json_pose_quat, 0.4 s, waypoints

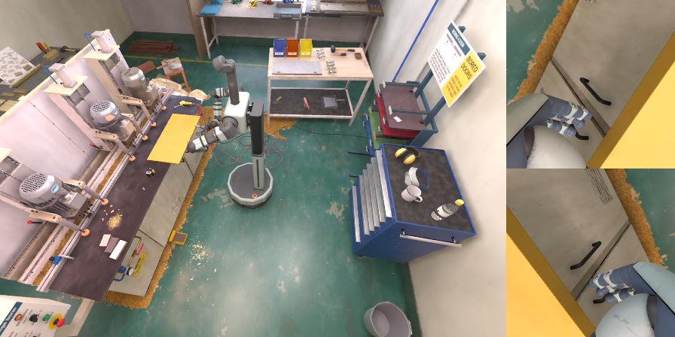R 510 -139 861, 99 12 11, 11 1 -99, 81, tips 12 -9 104, 18 88 105, 3 89 106, -10 88 102. L 518 66 858, 97 -21 9, -10 -1 100, 81, tips 13 9 103, 18 -87 105, 3 -88 105, -11 -86 102. Base. Camera -302 1253 2351, 11 -56 -82, -99 -14 -4
{"right": {"position": [0.510, -0.139, 0.861], "rotation": [0.555, -0.502, 0.441, -0.495], "gripper": 0.081, "thumb": [0.012, -0.009, 0.104], "index": [0.018, 0.088, 0.105], "middle": [0.003, 0.089, 0.106], "ring": [-0.010, 0.088, 0.102]}, "left": {"position": [0.518, 0.066, 0.858], "rotation": [0.568, 0.531, 0.414, 0.474], "gripper": 0.081, "thumb": [0.013, 0.009, 0.103], "index": [0.018, -0.087, 0.105], "middle": [0.003, -0.088, 0.105], "ring": [-0.011, -0.086, 0.102]}, "base": [0.000, 0.000, 0.000]}

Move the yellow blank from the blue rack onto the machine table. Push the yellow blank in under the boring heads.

{"right": {"position": [0.499, -0.211, 0.903], "rotation": [0.543, -0.485, 0.457, -0.510], "thumb": [0.012, -0.010, 0.104], "middle": [0.004, 0.089, 0.106], "ring": [-0.010, 0.090, 0.102]}, "left": {"position": [0.513, 0.143, 0.900], "rotation": [0.555, 0.515, 0.431, 0.491], "thumb": [0.013, 0.011, 0.103], "index": [0.018, -0.089, 0.104], "middle": [0.004, -0.089, 0.105], "ring": [-0.011, -0.090, 0.102]}}
